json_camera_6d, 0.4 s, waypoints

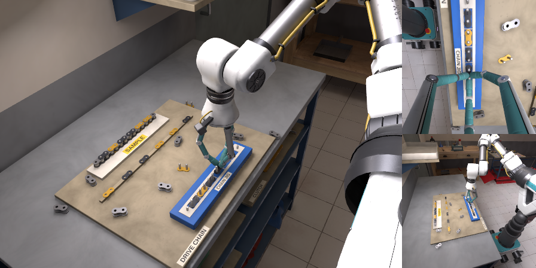R 49 72 879, 3 75 66, -44 -58 69, 2, tips 0 -6 199, 7 4 200, -7 4 199. Base. Camera 694, -3 -76 -65
{"arm": {"position": [0.049, 0.072, 0.879], "rotation": [-0.896, 0.313, -0.314, -0.442, -0.577, 0.687], "gripper": 0.002, "thumb": [0.000, -0.006, 0.199], "index": [0.007, 0.004, 0.200], "middle": [-0.007, 0.004, 0.199]}, "base": [0.000, 0.000, 0.000]}

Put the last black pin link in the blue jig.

{"arm": {"position": [0.050, 0.077, 0.882], "rotation": [-0.897, 0.308, -0.318, -0.441, -0.573, 0.691], "gripper": 0.000, "thumb": [0.000, -0.004, 0.198], "index": [0.002, 0.002, 0.199], "middle": [-0.003, 0.001, 0.197]}, "base": [0.000, 0.000, 0.000]}
